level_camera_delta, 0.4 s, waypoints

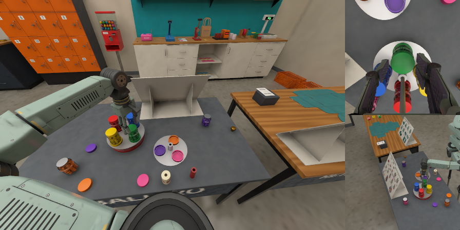R -210 430 395, 0 100 1, -50 0 -87, 55. Base. Camera 1354, 0 68 74, 100 0 0

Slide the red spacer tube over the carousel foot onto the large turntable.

R571464458505473513485 B500499500
